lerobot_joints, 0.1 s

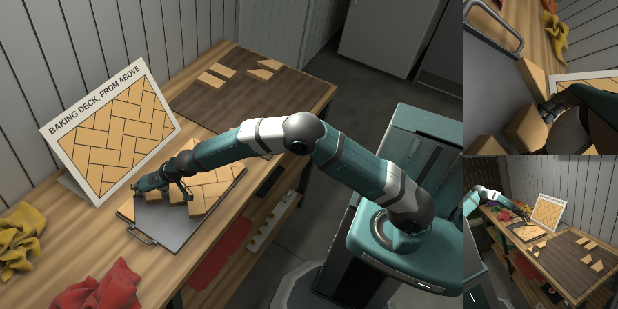R joints 79 53 79 5 -34, 189 -705 28, -30 -24 -92, 61 -79 1, 58, tips 15 10 125, 21 83 125, 4 84 125. Torso joints 639. Base. Camera 778 -150 1114, -59 -28 -76, -46 89 3
{"j1.pos": 79.1, "j2.pos": 53.4, "j3.pos": 78.6, "j4.pos": 4.8, "j5.pos": -34.4, "grip.pos": 61, "thumb_x.pos": 14.6, "thumb_y.pos": 10.0, "thumb_z.pos": 124.5, "index_x.pos": 21.3, "index_y.pos": 83.1, "index_z.pos": 125.3, "middle_x.pos": 3.6, "middle_y.pos": 83.7, "middle_z.pos": 125.4, "t1.pos": 639.1, "forward.pos": 0.0, "left.pos": 0.0, "turn_left.pos": 0.0}

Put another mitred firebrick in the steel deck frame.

{"j1.pos": 78.6, "j2.pos": 51.2, "j3.pos": 80.0, "j4.pos": 4.3, "j5.pos": -33.4, "grip.pos": 61, "thumb_x.pos": 15.6, "thumb_y.pos": 10.0, "thumb_z.pos": 124.5, "index_x.pos": 21.3, "index_y.pos": 83.6, "index_z.pos": 125.3, "middle_x.pos": 3.6, "middle_y.pos": 84.2, "middle_z.pos": 125.5, "t1.pos": 639.1, "forward.pos": 0.1, "left.pos": 0.0, "turn_left.pos": 0.0}
